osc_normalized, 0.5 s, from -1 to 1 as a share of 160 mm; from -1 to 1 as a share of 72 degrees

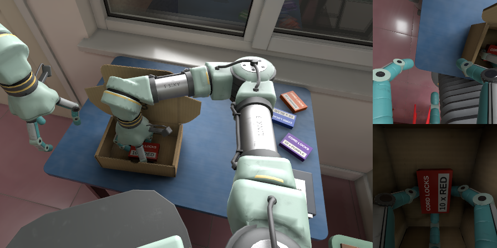R 425 -100 18, 0 0 -100, -59 81 0, 56, tips 0 -37 146, 33 19 146, -29 17 146. L 472 89 136, 0 1 -100, 23 -97 -1, 88, tips 0 52 147, 45 -26 147, -45 -26 146. Base. Camera 65 -124 620, 55 -19 -81, -29 -96 2

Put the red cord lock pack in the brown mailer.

[-0.002, -0.001, 0.003, -0.001, 0.001, -0.001, 0.11, 0.000, -0.092, 0.017, 0.095, 0.083, 0.025, -0.048, 0.034, 0.012, 0.000, 0.000, 0.000, 0.000, 0.000, 0.000, 0.29, 0.000, -0.135, 0.000, -0.108, 0.066, 0.001, 0.113, 0.066, 0.001, 0.000, 0.000, 0.000]
